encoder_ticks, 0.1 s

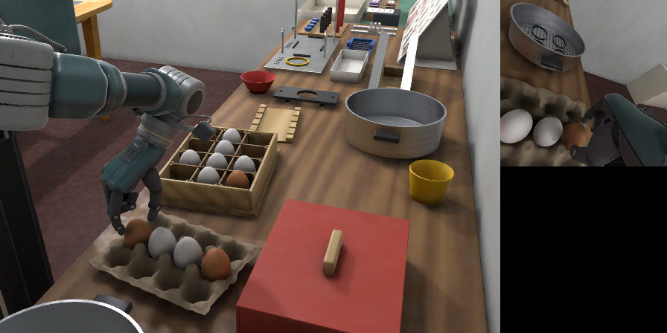R joints 103 34 -117 120 -75 103 24, 361 -150 65, 0 -1 -100, -52 -85 1, 25, tips 15 19 125, 15 74 126, 7 43 74, -10 41 66, -21 39 60. Torso joints 661. Base. Camera 751 -740 566, -27 82 -50, 95 31 0
3223,2436,721,3416,1193,3216,2320,25,15,19,125,15,74,126,7,43,74,-10,41,66,-21,39,60,661,0,0,2048

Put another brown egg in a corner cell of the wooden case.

3209,2436,715,3417,1173,3204,2322,25,15,20,125,15,75,126,6,44,73,-10,41,66,-21,39,60,661,0,0,2048
